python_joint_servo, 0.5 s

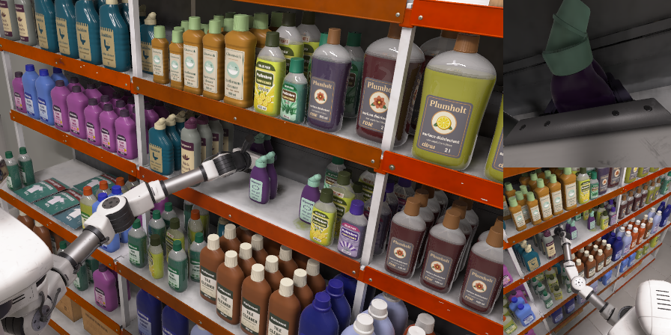R joints -19 103 82 47 139 38 -51, 1122 -62 1143, 99 0 -15, 0 -100 -1, 66. Torso joints 515. Base. Camera -140 -950 1829, 72 54 -43, 62 -79 4
arm.servo_j([-0.328, 1.802, 1.429, 0.818, 2.425, 0.655, -0.885])
arm.gripper.move(0.066)
torso.move(0.515)
base.move(0.000, 0.000, 0.000)

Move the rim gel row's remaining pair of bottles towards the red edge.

arm.servo_j([-0.451, 1.826, 1.433, 1.033, 2.445, 0.722, -0.982])
arm.gripper.move(0.063)
